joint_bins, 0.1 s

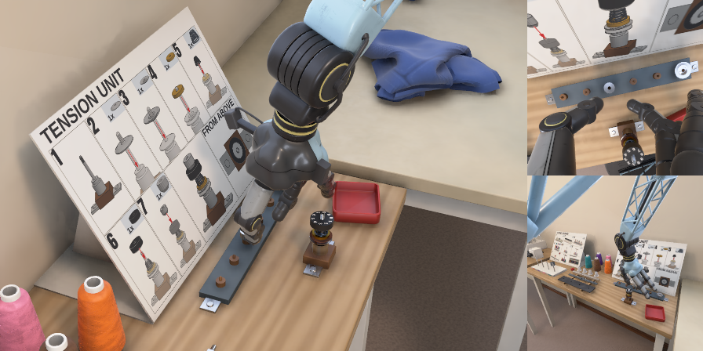R joints 42 49 46 116 105 -37 -9, 694 -81 59, 19 -9 -98, -42 -91 0, 40, tips 0 -32 176, 30 119 162, 0 31 179, -30 115 164. Torso joints 480. Camera 532 808 778, 15 -80 -58, -98 -20 2

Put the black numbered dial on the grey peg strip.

126 120 123 139 103 135 152 69 128 128 128 128 128 128 128 128 128 128 128 128 128
